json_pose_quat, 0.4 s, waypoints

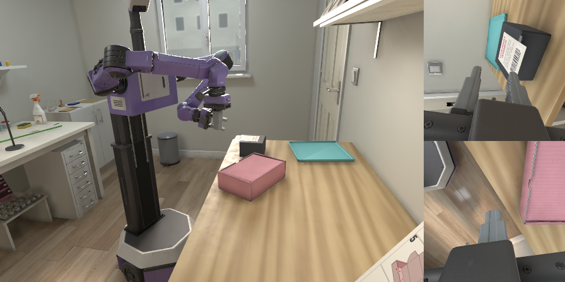R 564 -111 1023, 0 0 -100, 100 0 0, 0. L 458 106 962, 92 26 -28, -27 -7 -96, 37. Base. Camera 1098 -933 1305, -54 78 -33, 83 55 -5
{"right": {"position": [0.564, -0.111, 1.023], "rotation": [0.001, -0.707, -0.707, -0.001], "gripper": 0.000}, "left": {"position": [0.458, 0.106, 0.962], "rotation": [0.481, -0.637, 0.483, -0.361], "gripper": 0.037}, "base": [0.000, 0.000, 0.000]}

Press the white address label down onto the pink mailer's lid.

{"right": {"position": [0.564, -0.111, 1.022], "rotation": [0.001, -0.707, -0.707, 0.000]}, "left": {"position": [0.470, 0.111, 0.929]}, "base": [0.000, 0.000, 0.001]}
